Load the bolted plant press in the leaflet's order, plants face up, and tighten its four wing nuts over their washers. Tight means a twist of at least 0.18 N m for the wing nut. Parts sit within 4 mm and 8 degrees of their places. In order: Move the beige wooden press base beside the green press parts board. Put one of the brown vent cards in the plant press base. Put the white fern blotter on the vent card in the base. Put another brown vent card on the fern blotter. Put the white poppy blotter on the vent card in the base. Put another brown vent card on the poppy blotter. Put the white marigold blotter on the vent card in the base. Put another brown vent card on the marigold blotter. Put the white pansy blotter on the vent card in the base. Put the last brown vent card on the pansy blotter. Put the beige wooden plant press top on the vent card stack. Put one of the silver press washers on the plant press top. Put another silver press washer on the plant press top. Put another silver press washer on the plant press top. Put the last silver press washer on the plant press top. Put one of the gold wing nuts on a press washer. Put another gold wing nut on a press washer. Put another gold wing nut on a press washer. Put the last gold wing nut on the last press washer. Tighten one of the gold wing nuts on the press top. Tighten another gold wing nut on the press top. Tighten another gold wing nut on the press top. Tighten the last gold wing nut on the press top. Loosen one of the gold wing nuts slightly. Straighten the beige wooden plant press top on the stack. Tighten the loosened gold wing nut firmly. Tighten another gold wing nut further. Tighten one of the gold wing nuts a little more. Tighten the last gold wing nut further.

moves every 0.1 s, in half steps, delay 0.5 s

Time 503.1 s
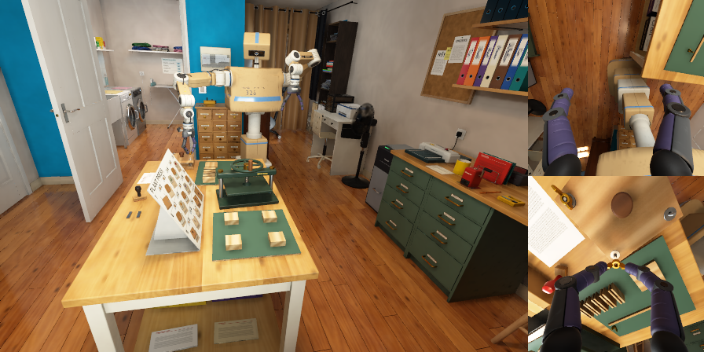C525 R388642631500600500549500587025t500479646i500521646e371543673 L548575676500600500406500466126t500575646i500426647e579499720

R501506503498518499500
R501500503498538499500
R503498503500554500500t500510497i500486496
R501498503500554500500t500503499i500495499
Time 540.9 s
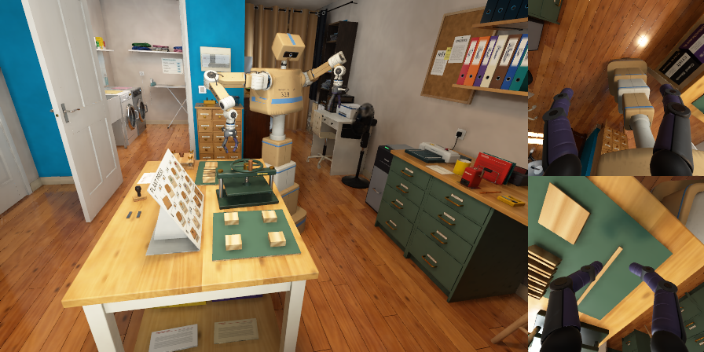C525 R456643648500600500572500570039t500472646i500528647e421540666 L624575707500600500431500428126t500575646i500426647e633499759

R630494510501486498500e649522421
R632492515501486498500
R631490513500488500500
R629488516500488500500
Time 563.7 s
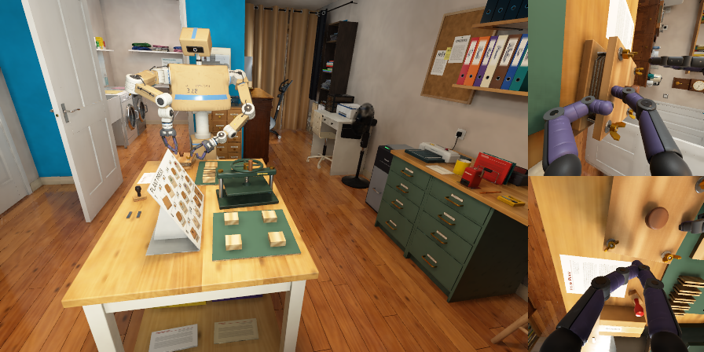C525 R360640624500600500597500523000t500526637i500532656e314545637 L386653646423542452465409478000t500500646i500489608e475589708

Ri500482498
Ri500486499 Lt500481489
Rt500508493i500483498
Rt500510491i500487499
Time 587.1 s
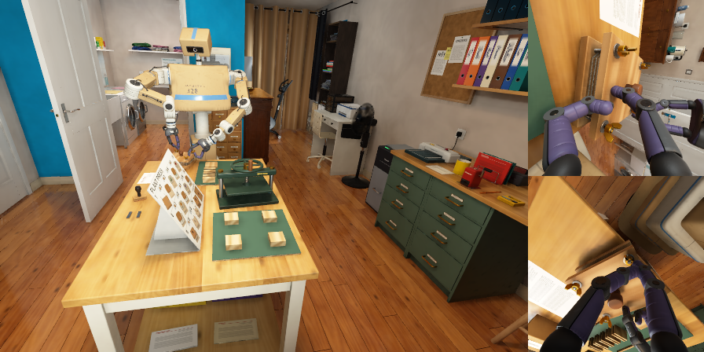C525 R353647658499600500560500580000t500526636i500534656e312552638 L383653646420555477447416485000t500500646i500489608e469579697

Rt500506494i500489499
hold
Rt500506495
Lt500497499
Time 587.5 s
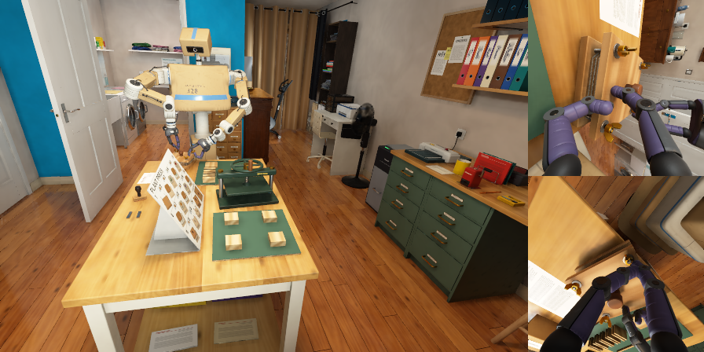C525 R353647658500600500560500580000t500526637i500533656e312552638 L383653646420555477447416485000t500500646i500489608e469579697

Ri500485499
Ri500486499
Ri500487499
Ri500488499
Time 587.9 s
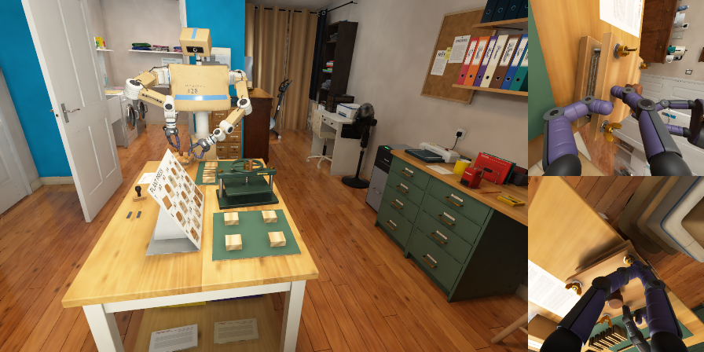C525 R353647658500600500560500580000t500527636i500534656e312552638 L383653646420555477447416485000t500500646i500489608e469579697

Rt500506496
hold
Ri500487498
Rt500505496 Lt500496498
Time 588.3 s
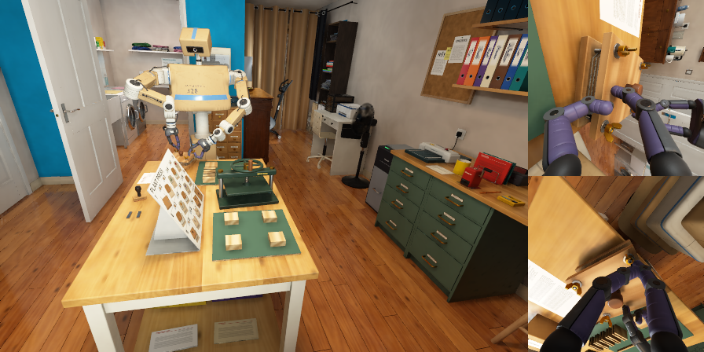C525 R353647658500600500560500580000t500527636i500534656e312552638 L383653646420555477447416485000t500500646i500489608e469579697

Ri500487499
R502496501500500500500t500504496
hold
Rt500504495
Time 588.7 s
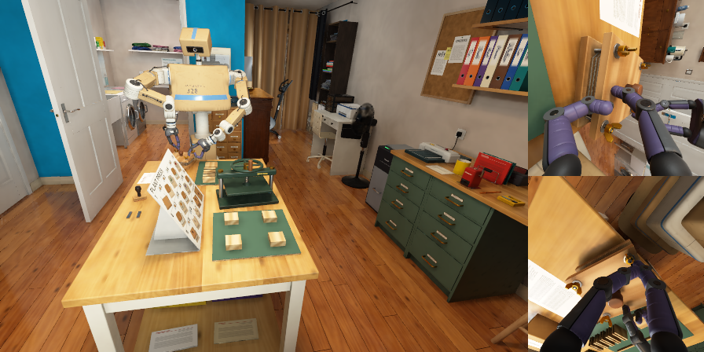C525 R353647658500600500561500580000t500528636i500535656e312552638 L383653646420555477447416485000t500500646i500489608e469579697

hold
hold
Rt500505496i500484499
Ri500481499
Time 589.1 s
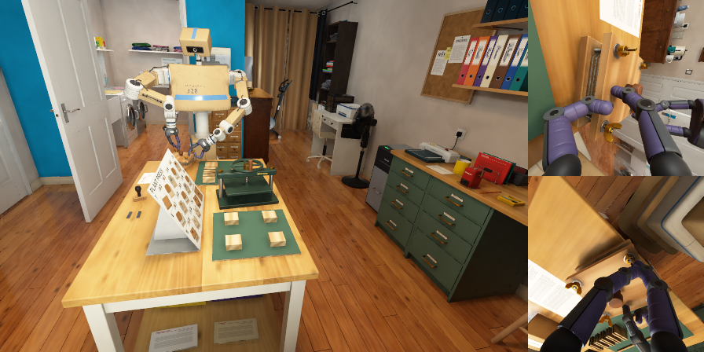C525 R353647657500600500560500580000t500528636i500536655e312552638 L383653646420555477447416485000t500500646i500489608e469579697

Ri500479498
Rt500505496i500476497
Ri500476497
Ri500485499
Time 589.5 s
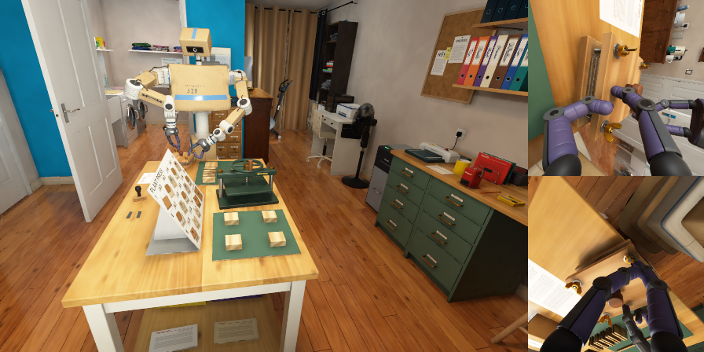C525 R353647657500600500560500580000t500528635i500535656e312552638 L383653646420555477447416485000t500500646i500489608e469579697

Ri500488499
R499498502t500505495
Rt500505495i500488499
Rt500505495
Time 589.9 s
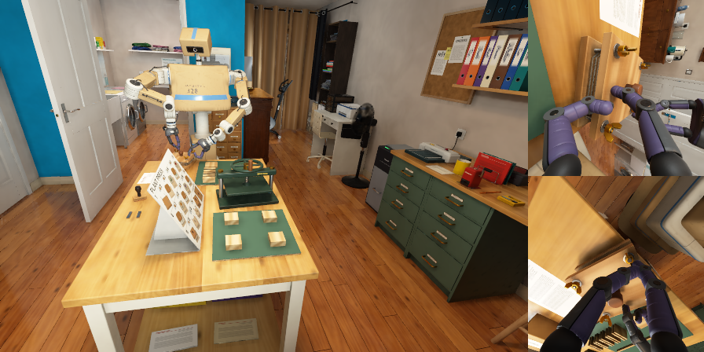C525 R354647657500600500560500580000t500527636i500534656e312552638 L383653646420555477447416485000t500500646i500489608e469579697

hold
hold
Rt500505496
hold
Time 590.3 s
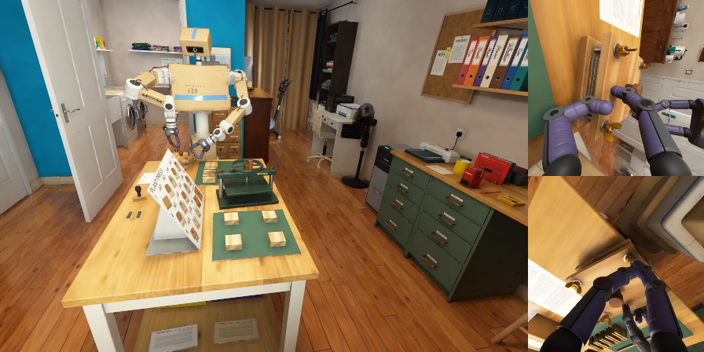C525 R353647657500600500560500580000t500527636i500535656e312552638 L383653646420555477447416485000t500500646i500489608e469579697

hold
hold
hold
hold
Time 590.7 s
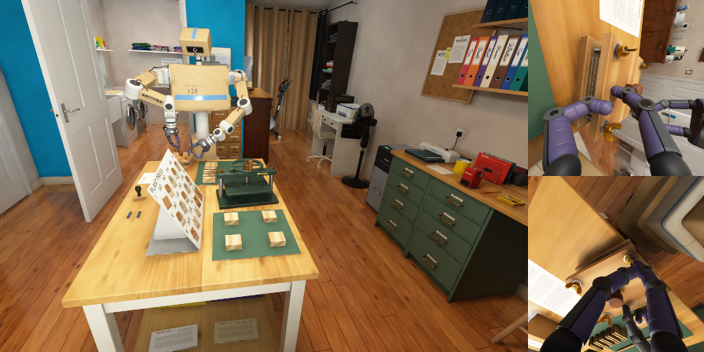C525 R353647657500600500560500580000t500527636i500535656e312552638 L383653646420555477447416485000t500500646i500489608e469579697

Ri500487498
hold
hold
Ri500487499
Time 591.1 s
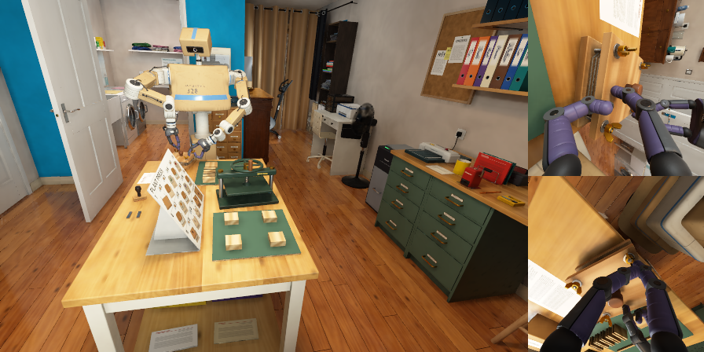C525 R353647657500600500560500580000t500527636i500535656e312552638 L383653646420555477447416485000t500500646i500489608e469579697

hold
Ri500487500
Rt500505496
Rt500505495i500487500
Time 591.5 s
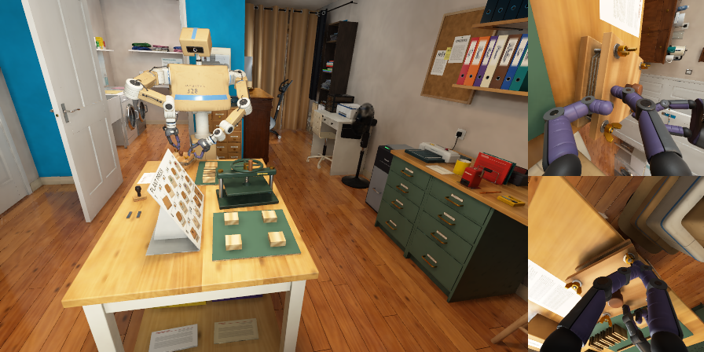C525 R353647657500600500560500580000t500528636i500535655e312552638 L383653646420555477447416485000t500500646i500489608e469579697

Rt500505495
Ri500487499
hold
Rt500505496
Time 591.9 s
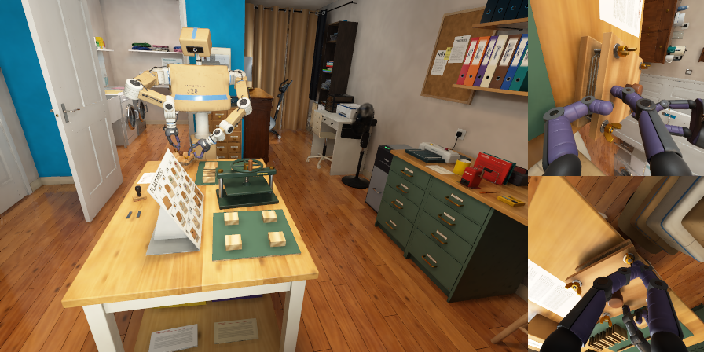C525 R353647657500600500560500580000t500528636i500535655e312552638 L383653646420555477447416485000t500500646i500489608e469579697

hold
hold
hold
hold
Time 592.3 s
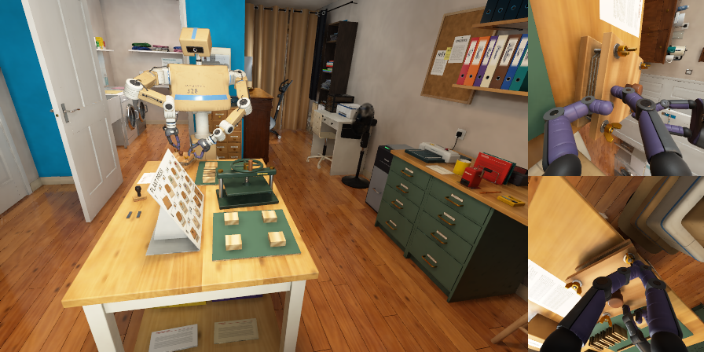C525 R353647657500600500560500580000t500527636i500535656e312552638 L383653646420555477447416485000t500500646i500489608e469579697

hold
hold
Ri500487498
hold
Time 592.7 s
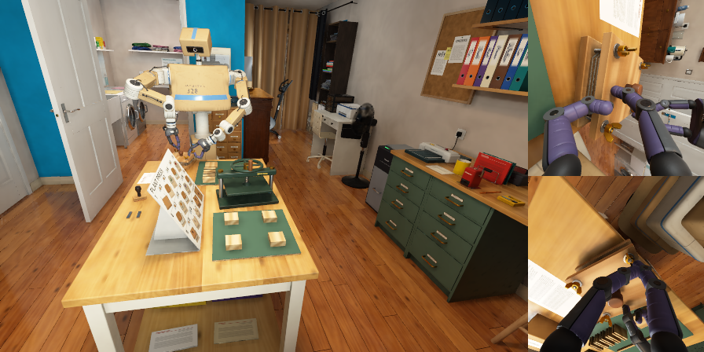C525 R353647657500600500560500580000t500527636i500535656e312552638 L383653646420555477447416485000t500500646i500489608e469579697

Ri500487499
hold
hold
hold
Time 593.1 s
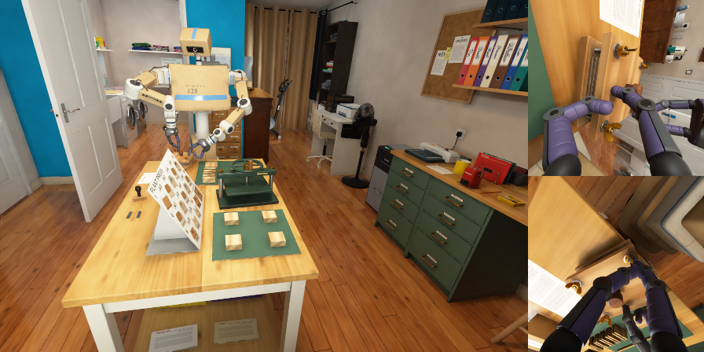C525 R353647657500600500560500580000t500527636i500535656e312552638 L383653646420555477447416485000t500500646i500489608e469579697

Rt500505495
Ri500487500
hold
hold
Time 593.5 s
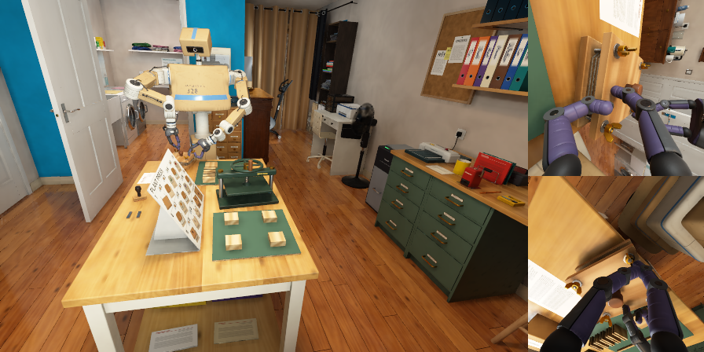C525 R353647657500600500560500580000t500528636i500535655e312552638 L383653646420555477447416485000t500500646i500489608e469579697

Rt500505496i500487499
Ri500485498
Ri500488499
Ri500488499
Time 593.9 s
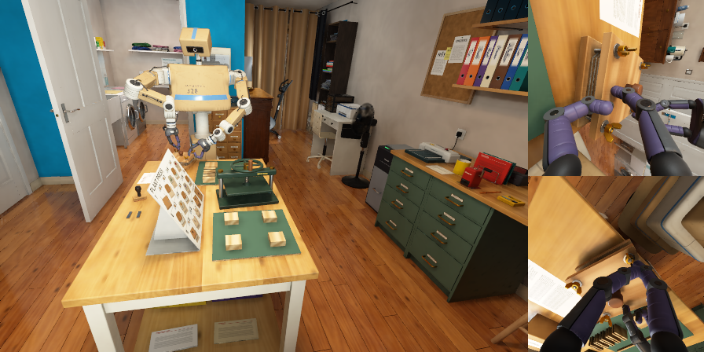C525 R353647657500600500560500580000t500528636i500535656e312552638 L383653646420555477447416485000t500500646i500489608e469579697

hold
hold
hold
hold
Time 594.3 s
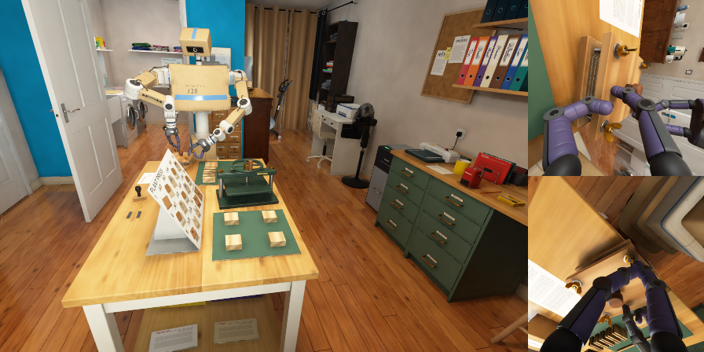C525 R353647657500600500560500580000t500527636i500534656e312552638 L383653646420555477447416485000t500500646i500489608e469579697

hold
hold
hold
Rt500505496
hold
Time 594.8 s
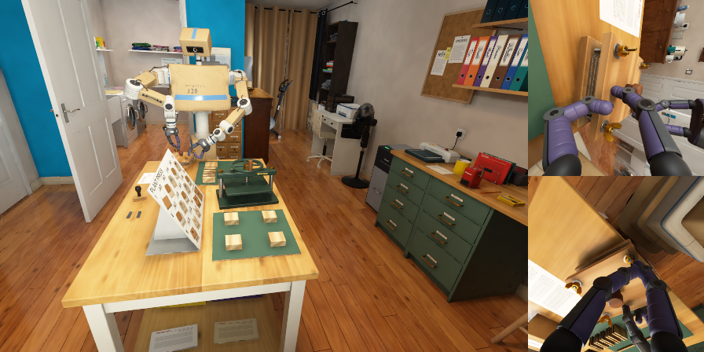C525 R353647657500600500560500580000t500528636i500535656e312552638 L383653646420555477447416485000t500500646i500489608e469579697

Ri500487498
Ri500487499
hold
Lt500497499
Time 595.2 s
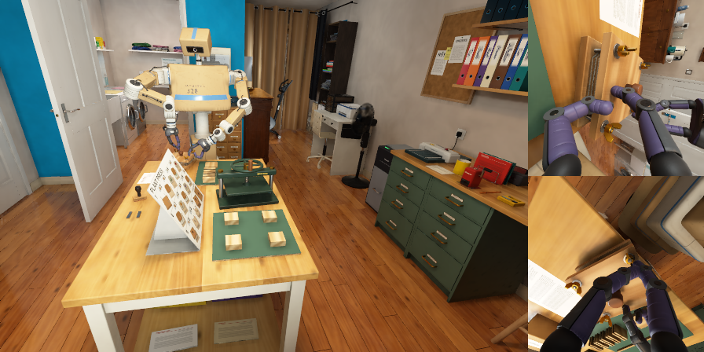C525 R353647657500600500560500580000t500528636i500535656e312552638 L383653646420555477447416485000t500500646i500489608e469579697

hold
Rt500504495i500487500
hold
Rt500505495
